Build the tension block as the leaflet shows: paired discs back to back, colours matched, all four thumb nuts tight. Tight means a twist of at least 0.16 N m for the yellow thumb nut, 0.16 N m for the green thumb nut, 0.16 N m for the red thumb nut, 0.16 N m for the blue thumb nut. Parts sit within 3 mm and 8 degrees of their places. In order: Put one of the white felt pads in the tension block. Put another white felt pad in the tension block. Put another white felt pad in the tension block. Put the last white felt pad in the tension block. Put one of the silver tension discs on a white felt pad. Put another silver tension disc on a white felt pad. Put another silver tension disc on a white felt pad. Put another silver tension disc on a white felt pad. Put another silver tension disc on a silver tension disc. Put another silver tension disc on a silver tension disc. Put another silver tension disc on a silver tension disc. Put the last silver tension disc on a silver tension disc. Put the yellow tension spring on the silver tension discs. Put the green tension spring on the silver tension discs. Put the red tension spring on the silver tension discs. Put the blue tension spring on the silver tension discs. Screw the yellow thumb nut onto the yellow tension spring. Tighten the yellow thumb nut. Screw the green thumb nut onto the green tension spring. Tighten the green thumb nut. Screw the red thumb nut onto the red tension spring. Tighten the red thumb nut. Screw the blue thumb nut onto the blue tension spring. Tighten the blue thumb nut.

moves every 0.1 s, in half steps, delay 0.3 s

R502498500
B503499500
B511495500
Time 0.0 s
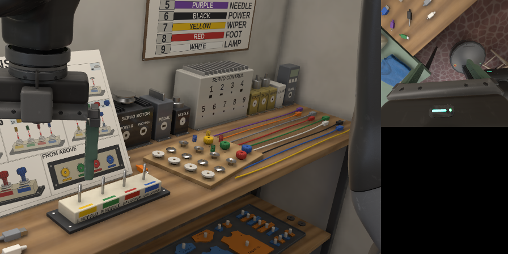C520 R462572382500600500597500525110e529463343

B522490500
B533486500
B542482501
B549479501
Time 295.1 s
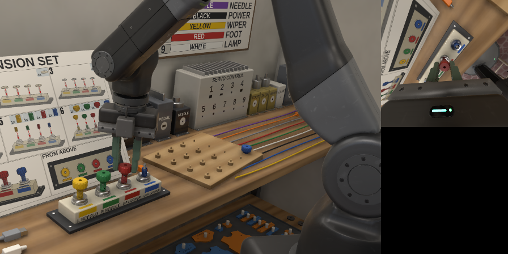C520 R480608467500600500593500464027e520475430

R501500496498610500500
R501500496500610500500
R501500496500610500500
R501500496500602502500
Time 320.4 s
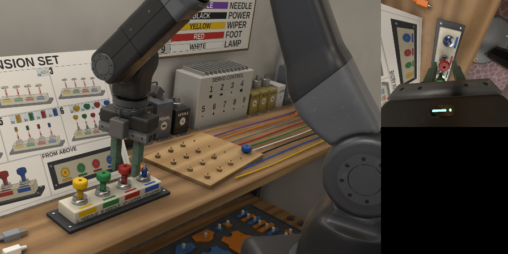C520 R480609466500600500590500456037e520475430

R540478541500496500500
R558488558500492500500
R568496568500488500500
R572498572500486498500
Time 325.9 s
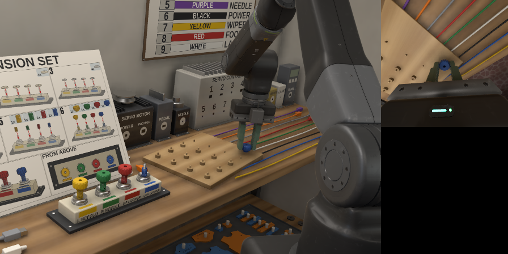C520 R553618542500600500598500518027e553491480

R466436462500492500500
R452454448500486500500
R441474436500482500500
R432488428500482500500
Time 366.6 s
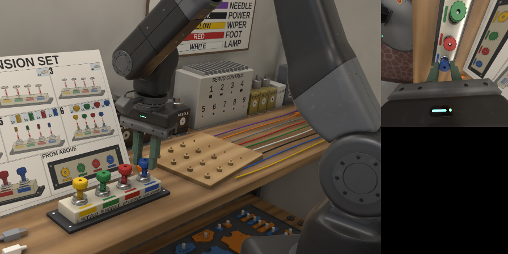C520 R489610476500600500421500561027e524475436

R504500499500608500500
R504500499500608500500
R504500499500606500500
R504500499500606500500
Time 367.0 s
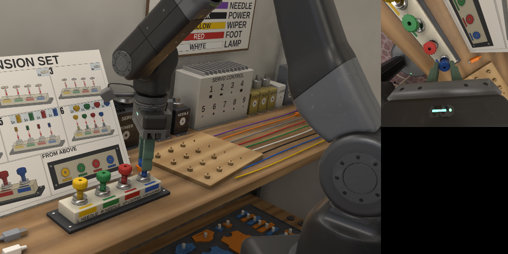C520 R489610476500600500490500600027e523475436

R504500499500608500500
R504500499500608500500
R502500498500604500500
R502500498500592500500
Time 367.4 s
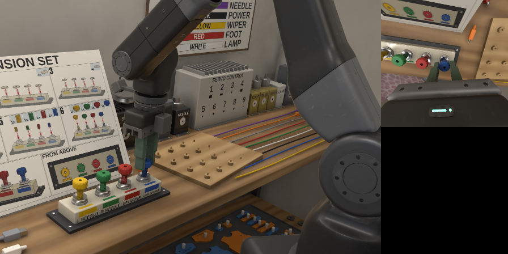C520 R489610476500600501566500575027e523475436

R502500498500580500500
R502500498500564500500
R502500498500552500500
R502500498500540500500
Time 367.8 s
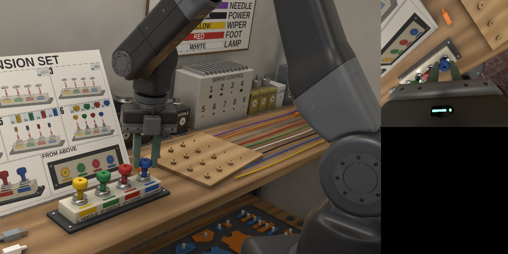C520 R489610476500600500599500512026e523475436

R504500501500528500500
R504500501500516500500
hold
hold
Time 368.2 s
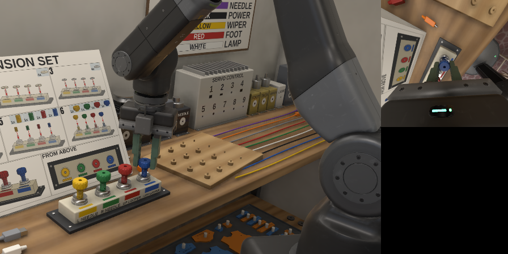C520 R489610476500600500597500478026e523475436

R504500499500502500511
hold
hold
hold
R502500500
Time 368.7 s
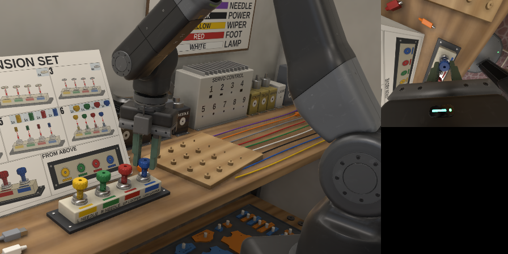C520 R489610476500600500597500474026e523475436

hold
hold
hold
R502490498
R502478498
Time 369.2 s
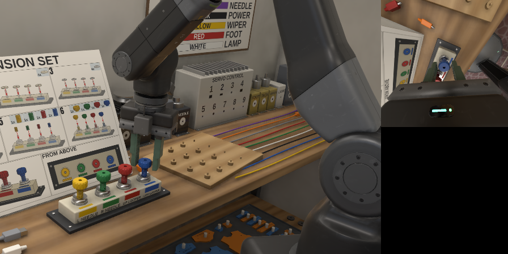C520 R489610476500600500596500473037e523475436

R502462500
R502446500500500500540
R503430496500494500540
R501422492500486500540
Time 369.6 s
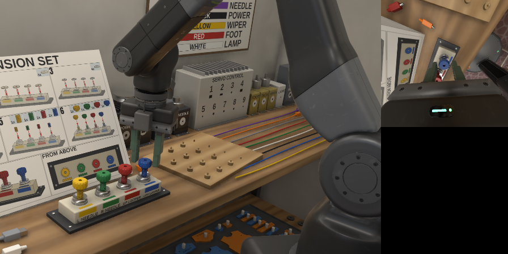C520 R489605476500600500596500473037e526473434

R501424484500476500540
R502432476500468500539
R501452466500466500500
R499472457500466500500
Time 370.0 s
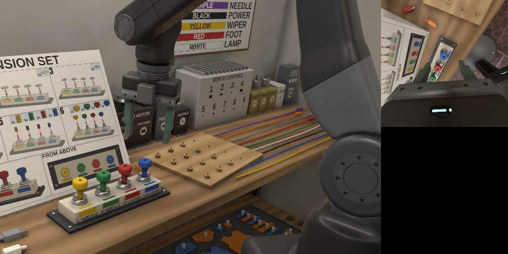C520 R489590475500600500599500483077e536467427

R499488455498466500500
R499496455498468500500
R501500466500474500500
R501500478500482500500
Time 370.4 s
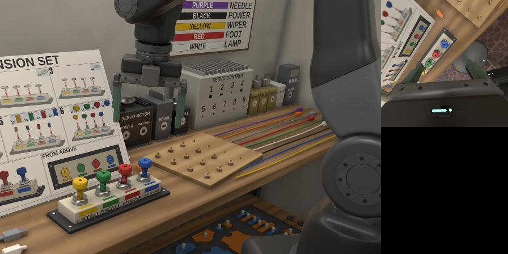C520 R489582466500600500600500510110e542463420

R502500490500490500500
hold
hold
R502498500
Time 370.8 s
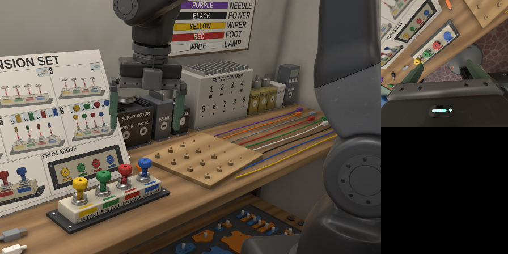C520 R488582461500600500597500525110e543463418

hold
hold
hold
hold
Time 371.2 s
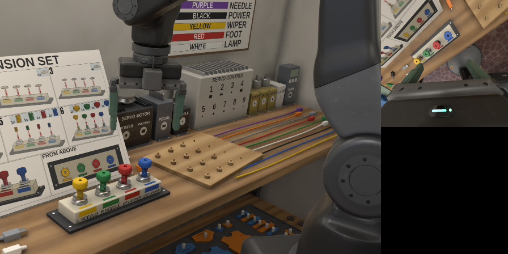C520 R488582461500600500597500525110e543462418

hold
hold
hold
hold
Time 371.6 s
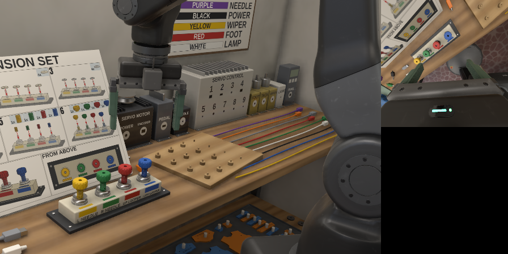C520 R488582461500600500597500525110e543462418

done
